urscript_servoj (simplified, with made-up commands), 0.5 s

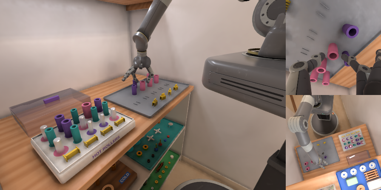R joints 3 52 15 92 -43 38 -30, 693 60 79, 16 -8 -98, 60 80 3, 50, tips 0 -38 176, 30 125 157, 0 35 178, -30 124 157. Torso joints 862. Base. Camera -97 494 392, 79 -44 -43, -49 -87 -2
servoj([0.0497, 0.9074, 0.2608, 1.6033, -0.7530, 0.6599, -0.5174])
rq_move(171)
set_thumb([0.000, -0.038, 0.176])
set_index([0.030, 0.125, 0.157])
set_middle([0.000, 0.035, 0.178])
set_ring([-0.030, 0.124, 0.157])
set_torso([0.862])
set_base([0.000, 0.000, 0.0000])

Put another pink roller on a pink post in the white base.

servoj([0.0443, 0.9287, 0.2513, 1.5978, -0.7560, 0.6386, -0.5027])
rq_move(202)
set_thumb([0.000, -0.030, 0.176])
set_middle([0.000, 0.024, 0.178])
set_base([0.000, 0.000, 0.0005])
